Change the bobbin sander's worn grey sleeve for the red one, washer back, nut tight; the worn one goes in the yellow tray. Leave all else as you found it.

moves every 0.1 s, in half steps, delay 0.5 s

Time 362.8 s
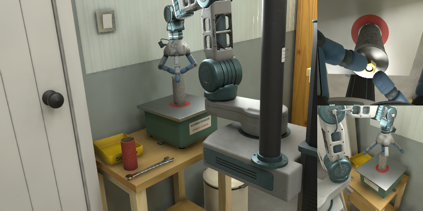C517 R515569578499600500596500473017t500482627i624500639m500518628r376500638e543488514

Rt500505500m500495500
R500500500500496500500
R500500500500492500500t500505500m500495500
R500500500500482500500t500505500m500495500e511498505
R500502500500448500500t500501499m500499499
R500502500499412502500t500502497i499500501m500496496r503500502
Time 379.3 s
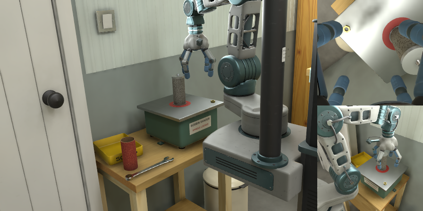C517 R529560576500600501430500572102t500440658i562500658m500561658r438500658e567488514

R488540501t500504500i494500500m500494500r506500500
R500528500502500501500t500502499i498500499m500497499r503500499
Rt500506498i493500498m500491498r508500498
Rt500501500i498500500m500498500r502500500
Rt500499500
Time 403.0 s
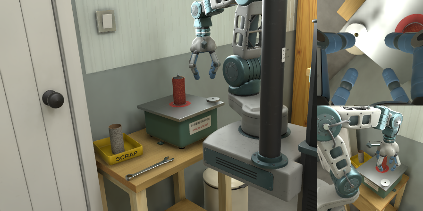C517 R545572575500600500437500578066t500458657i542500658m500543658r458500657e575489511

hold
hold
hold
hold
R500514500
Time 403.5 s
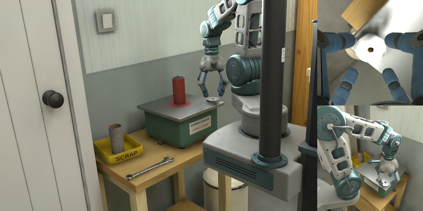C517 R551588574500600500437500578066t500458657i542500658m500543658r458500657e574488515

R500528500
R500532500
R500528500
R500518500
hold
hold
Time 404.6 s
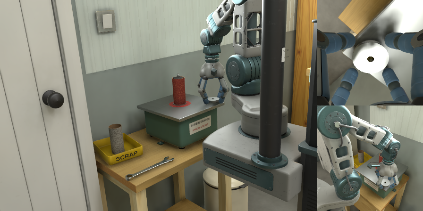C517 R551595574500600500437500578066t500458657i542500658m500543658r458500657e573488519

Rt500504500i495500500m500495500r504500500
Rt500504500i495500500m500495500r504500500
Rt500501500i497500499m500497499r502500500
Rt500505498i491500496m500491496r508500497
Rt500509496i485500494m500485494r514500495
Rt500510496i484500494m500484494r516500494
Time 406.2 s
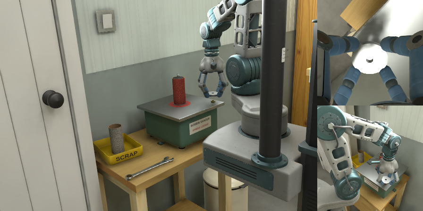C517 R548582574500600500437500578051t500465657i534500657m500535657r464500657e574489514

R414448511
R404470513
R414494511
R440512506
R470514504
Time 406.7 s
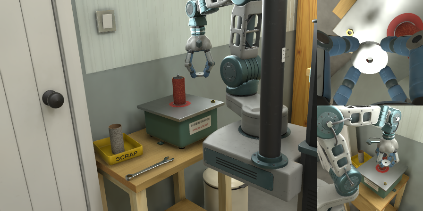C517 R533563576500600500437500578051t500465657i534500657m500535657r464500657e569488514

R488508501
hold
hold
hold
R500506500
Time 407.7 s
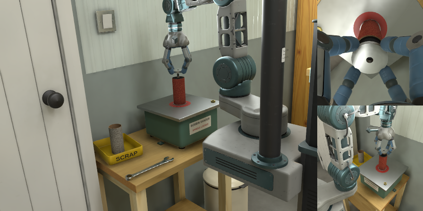C517 R514561578500600500437500578051t500465657i534500657m500535657r464500657e558488521

R500514500
hold
hold
Rt500508498i491500497m499485495r509500497
Rt500499502i499500501m500495500r501500501
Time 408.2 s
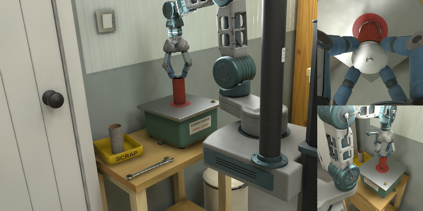C517 R514567578500600500437500578051t500465657i534500657m500535657r464500657e558488522

Rt500480506i528500507m500519506r468500506
Rt500457505i569500495m500543505r435500496
Rt500455500i580500481m500550500r425500484
Rt500463495i559500477m500537496
Rt500481495m500523494r474500486
Ri512500491r487500490
Ri506500495r490500492
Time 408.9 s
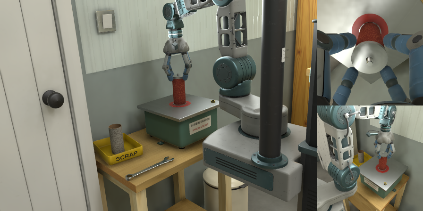C517 R514567578500600500437500578110t500433663i578500662m500562664r421500661e558488522

R500496500t500505499m500496499
R503474499t500512500m500488500
R510452498t500511500m500488500
R542458495t500511500m500489500
R576476493t500511500m500489500
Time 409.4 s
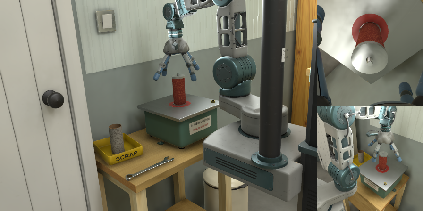C517 R514567578500600500437500578160t500407658i623500639m500592657r378500640e558488522

R587490492500496500500t500511500m500489500
R578496492500486500500t500511500m500489500
R561500493498456499500t500511500m500489500
R546500495499426497500t500511500m500489500
R539500496501412498500t500511500m500489500
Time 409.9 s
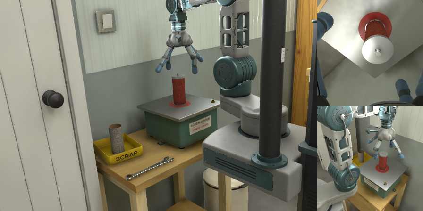C517 R525559577500600500437500577129t500426658i624500638m500574658r375500638e564488517

R535502496500408500500t500511500m500489500
R532508497498412499500t500512500m500488500
R529518498498424499500t500512491m500488497
R530540496500454500500t500513480m500488487
R532562497t500513472m500488480
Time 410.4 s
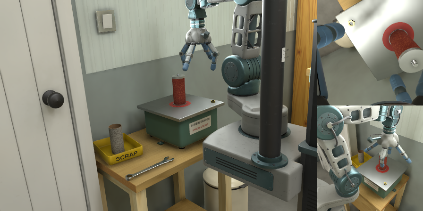C517 R540559575500600501405500531095t500444658i624500638m500558658r375500638e575489512

R528580497t500511480m500487474
R519586498t500510490m500489481
R510578498t500510497m500490489
R504566500t500506499m500491496
R503558499t500504499m500499498
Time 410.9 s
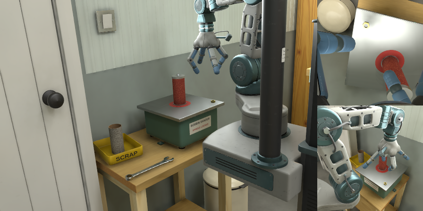C517 R547567574500600500401500486058t500464638i624500638m500541647r375500638e581489512

R503550499t500503498i498500502m500498497r502500502
R500530500t500501499i499500500m500498499r501500500
Rt500501499i498500502m500495498r502500502
Rt500502498i495500504m500493497r506500505
Rt500503498i493500506m500494497r507500506
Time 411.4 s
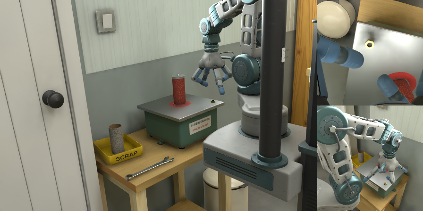C517 R550589574500600499401500487031t500477627i624500638m500527627r376500638e579488518

R500502500t500498501i503500498m500501502r498500498
R500514500
R502528501m500503503
R502538501t500499501
R502540501t500500501r499500499
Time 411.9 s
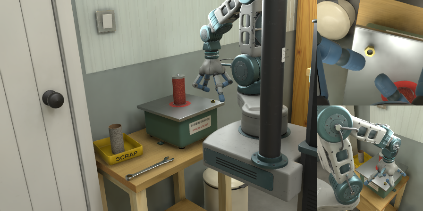C517 R550591574500600500401500487022t500480625i619500642m500520624r381500643e578488519

R500532500
R500524500
R501512498
hold
hold
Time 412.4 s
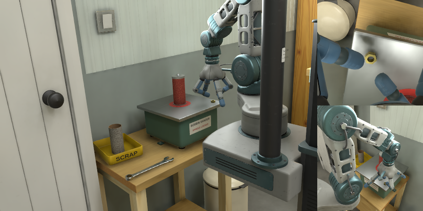C517 R551600574500600499401500487027t500477627i624500638m500523627r376500638e576488524

hold
Rt500505500m500495500
hold
Rt500505500m500495500
Rt500505500m500495500
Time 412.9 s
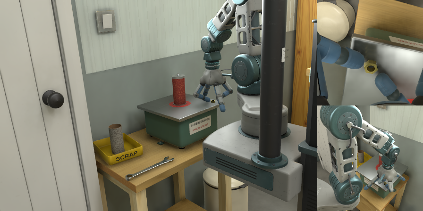C517 R551602574500600500401500487027t500477628i624500638m500523627r376500638e575488526

Rt500505500m500495500
Rt500505500m500495500
Rt500505500m500495500
Rt500500499m500499499
Rt500501498i499500501m500497497r502500502
Rt500502497i496500504m500496496r505500505
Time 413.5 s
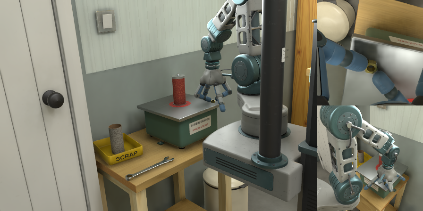C517 R551602574500600500401500487011t500485628i624500638m500515627r376500638e575488526

Ri494500505r507500506
R500500500i493500506r507500505
R500496500t500503498i493500505m500495496r507500505
R500492500i493500505r507500505
R500488500i493500505r507500505
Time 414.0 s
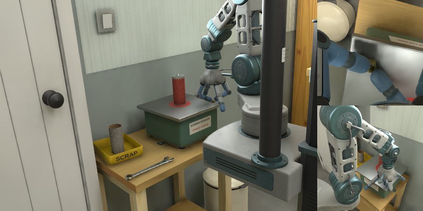C517 R551602574500600500401500487008t500486627i623500639m500514628r378500640e575488526

R499484502i493500505r507500505
R499476502i493500505r507500504
R500458500i493500504r507500504
R498440499500498500500i496500502r507500504e523498469
R484422501500482500500r507500504e522500471
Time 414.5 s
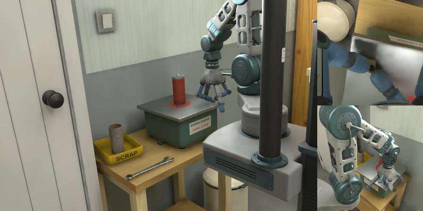C517 R551600574500600500401500487008t500486628i612500648m500514627r389500648e575488525

R468410503498460499500i497500502
R445414505498436499500i496500502
R428424509500420500500
R414440511500416500500
R403452510500420500500
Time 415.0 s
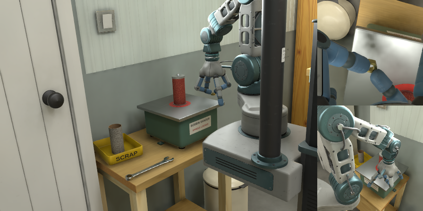C517 R550589574500600500401500485008t500486628i604500653m500514627r398500654e580488518

R400464511498422499500i498500501
R405474511500428500500
R430494508500448500500
R462510502500470500500
R486510502
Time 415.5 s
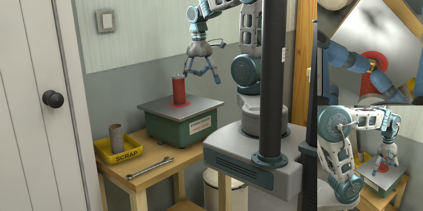C517 R530568577500600500435500424008t500486628i600500655m500514627r402500656e575488522

hold
R500500500
R500500500502500501500
hold
hold
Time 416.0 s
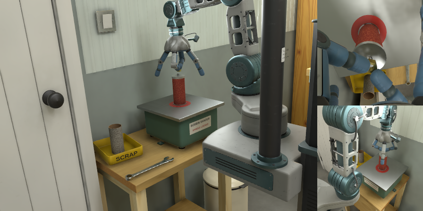C517 R515566578501600500471500404008t500486628i598500656m500514627r402500656e565489528

R500506500
R498512499
R498512499
R498510499
R500506500
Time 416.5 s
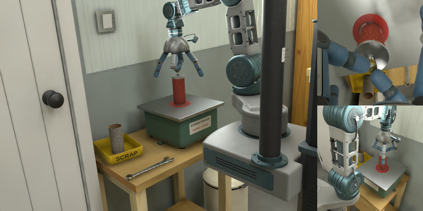C517 R514566578500600500471500404008t500486628i598500656m500514627r402500656e565489528

hold
hold
R500502500500512500500t500504497i499500500m500494495
R500502500500528500500
R499502502500560500500
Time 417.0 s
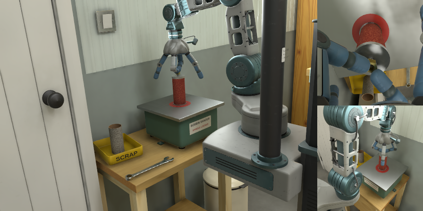C517 R514568578500600500471500404008t500487628i598500656m500514627r402500656e565489528

R499502502500590500500
R501502503500604500500
R501502503500608500500
R501502503500608500500
R501502503499608502500
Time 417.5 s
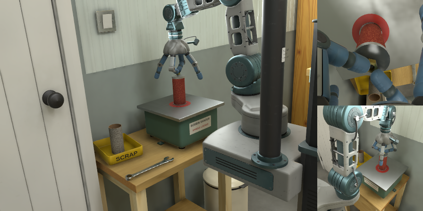C517 R514568578500600501450500414008t500487628i597500656m500514627r402500656e564489528

R501502503499608502500
R501502503498608499500
R501502503498610499500
R501502503500610500500
R501502503500608500500
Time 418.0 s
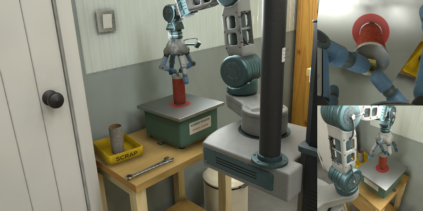C517 R514569578500600500400500494008t500487628i597500656m500514627r402500656e561488525

R501502503500608500500
R501502503500608500500
R502502501500608500500e491500491
R502502501500608500500
R502502501500608500500
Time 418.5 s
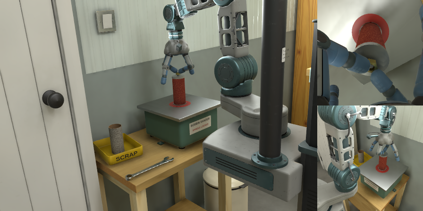C517 R515569578500600500449500586008t500487628i597500656m500514627r402500656e558488522

R502502501500610500500
R502502501500608500500
R502502501500608500500
R502502501500608500500
R502502501500608500500
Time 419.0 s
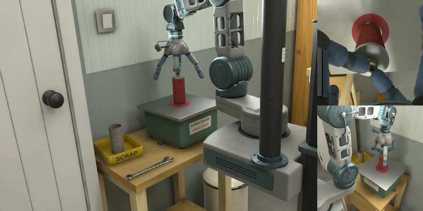C517 R515569578500600500545500589008t500487628i597500656m500514627r402500656e554488519

R502502501500608500500
R502502501500608500500
R502502501500600500500
R502502501500562500500
R502502501500524500500
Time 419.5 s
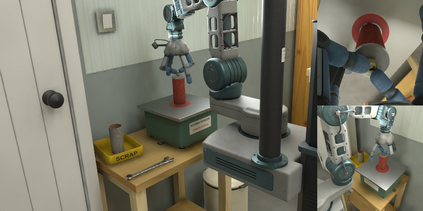C517 R514569578500600500598500520008t500487628i597500656m500514627r402500656e548488516

hold
hold
R502502501500496500500t500503498m500495496
R502502501500488500500t500501499m500498498
R502502501500452500500t500499500m500501500
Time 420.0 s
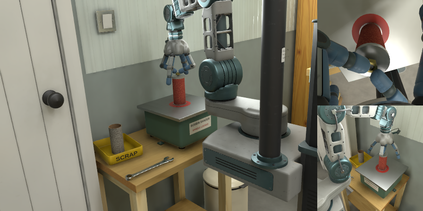C517 R514569578500600500589500454008t500487628i597500656m500514627r402500656e545488514

R502502501500414500500t500496500m500504500e521500512
R502500501500394500500t500496500
R502500501500392500500t500497500m500503500
R500500500500392500500t500498500i503500498r497500498
R500500500500392500500t500499500i514500492r486500492
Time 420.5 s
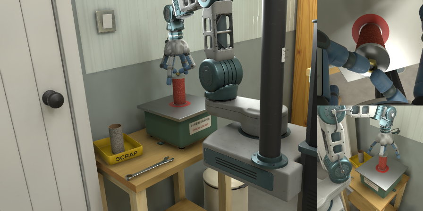C517 R514569578500600500595500468009t500486627i597500656m500514627r402500656e545488514

R500500500500392500500i518500489r484500490
R500500500500392500500i516500490r484500489
R500500500500394500500i511500493r486500490
R500500500498394499500i508500494
R500500500498392499500i507500494r494500495
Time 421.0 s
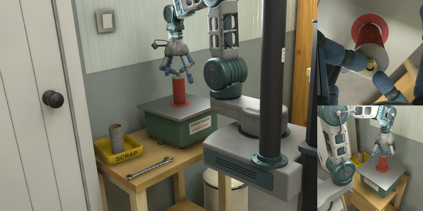C517 R515569578500600500572500570017t500482628i605500652m500518627r394500652e551488517

R499500502500392500500r497500497
R502500501500394500500
R500500500500394500500
R500500500500392500500i501500499
R500500500500392500500
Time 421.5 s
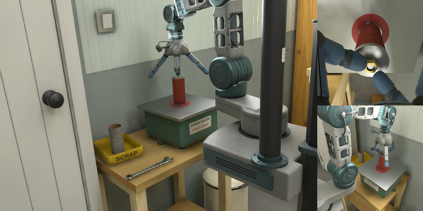C517 R514569578500600500479500598017t500482628i622500640m500518627r377500639e555488521

R500500500500394500500
R500500500500394500500
R500500500500394500500
R500500500500394500500
R500500500500392500500
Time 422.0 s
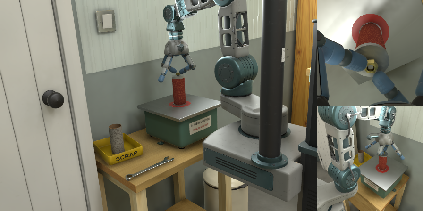C517 R515569578500600500406500535017t500482628i624500638m500518627r376500638e559488524

R500500500500392500500
R500500500500394500500
R500498500500394500500
R500498500500392500500
R500500500500400500500
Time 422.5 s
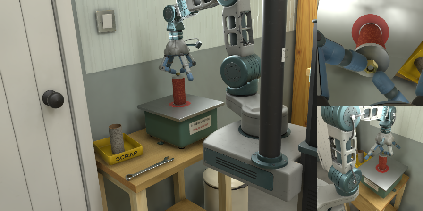C517 R515569578500600500415500448017t500482628i624500638m500518627r376500638e563489526

R500500500500438500500
R500500500502478501500
hold
hold
R499500502500504500500t500505500m500495500
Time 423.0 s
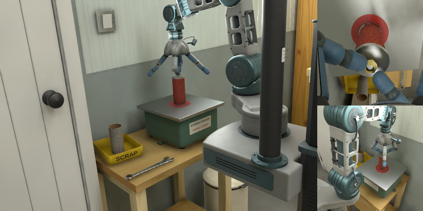C517 R515569578500600500502500400017t500482628i624500638m500518627r376500638e565489529

R499500502500506500500
R500500500500508500500t500505500m500495500
R500500500500516500500t500505500m500501500
R500502500500550500500t500501499m500498498
R500502500500586500500t500502497i498500502m500496496r502500502
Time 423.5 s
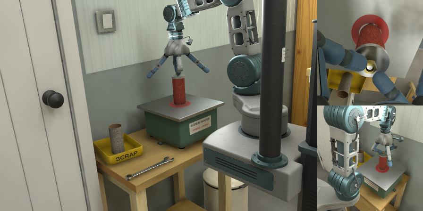C517 R515569578500600500505500400012t500484628i624500638m500516627r376500638e565489529

R501502498500604500500i496500504m500495496r504500504e496500498
R500502500500608500500i495500505r505500505
R500500500500608500500i494500505m500495497r505500505
R499500502498606499500t500503498i495500504m500494496r505500504
R499500502499606502500i495500504r505500504
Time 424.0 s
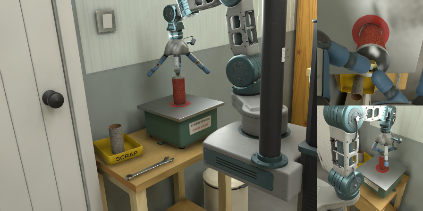C517 R515569578500600501459501409009t500487628i623500639m500515628r377500639e564489528

R499500502500606500500t500504497i493500505m500494495r505500504
R500500500500606500500i493500505m500494495r506500504
R500502500500606500500
R500502500500606500500i494500504r504500503
R500502500498606499500r506500504
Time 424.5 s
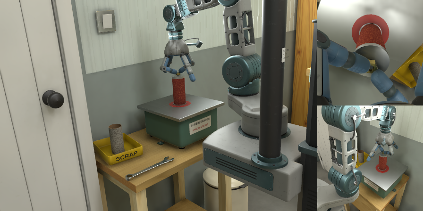C517 R514569578500600500401500485008t500487627i615500646m500514627r385500646e562489526

R499502502500608500500
R499502502500608500500r502500501
R499500502500606500500
R499502502500606500500r501500500
R499502502502606501500r503500501
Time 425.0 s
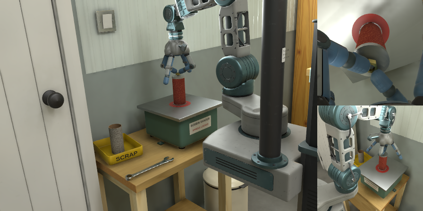C517 R515569578500600500426500568008t500487627i607500651m500514627r391500651e559488523

R499502502500606500500i499500500r504500502
R501502503500606500500r505500503e487500494
R501502503500606500500i498500501r505500503
R501502503500608500500i496500502
R501502503500608500500
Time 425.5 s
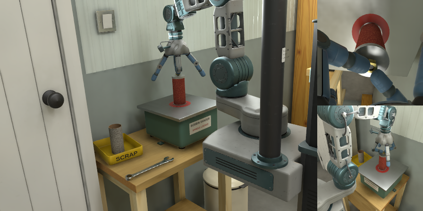C517 R515569578500600500517500599008t500487627i606500652m500514627r395500652e554488520

R501502503500606500500
R501502503500606500500i497500501r500500499
R501502503500608500500
R501502503500600500500i497500501r501500500
R501500503500562500500
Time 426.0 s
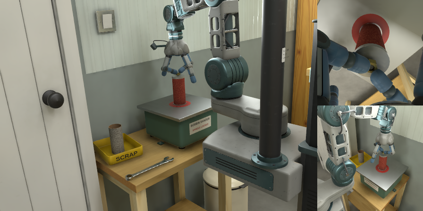C517 R514569578500600500595500530008t500487627i602500654m500514627r401500656e550488517

R503500503501522498500
hold
hold
R501500503499496502500t500503498m500496497
R501500503499488502500t500501499m500499499
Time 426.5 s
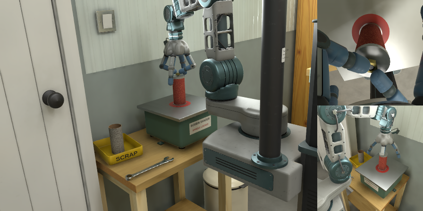C517 R514569578500600500589500455008t500487627i598500655m500514627r402500655e545488515

R503502503500452500500t500499500m500501500
R502502501500412500500t500496500m500503500
R502500501500392500500t500496500m500504500e525498513
R500500500500390500500
R500500500500392500500i508500496r492500496
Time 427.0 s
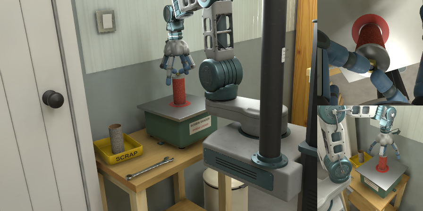C517 R514569578500600500590500457008t500487627i598500655m500514627r402500656e545488515

R500500500500392500500t500499500i517500490r485500492
R500500500500392500500i518500489r485500491
R500500500498392499500i516500489r486500490
R500500500498392499500i511500492r488500490
R500500500500392500500i507500494r490500492
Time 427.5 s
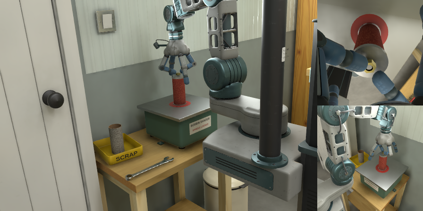C517 R515569578500600500589500546016t500482627i599500655m500518627r401500655e550488517

R500500500499392502500i504500496
R500500500500392500500
R500500500500392500500r499500499
R500500500500392500500
R502500501500392500500
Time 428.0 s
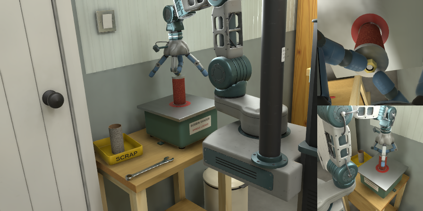C517 R515569578500600500508500600017t500482627i622500640m500518627r380500641e555488520

R502500501500392500500
R500500500500392500500
R500500500500392500500
R500500500500392500500
R500500500500392500500
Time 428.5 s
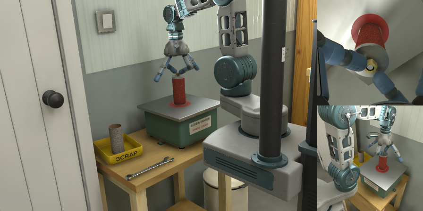C517 R515569578500600500419500559017t500482627i623500639m500518627r377500638e559488523

R500500500500392500500
R500500500500392500500
R500498500500392500500
R498498499500392500500
R500500500502392501500
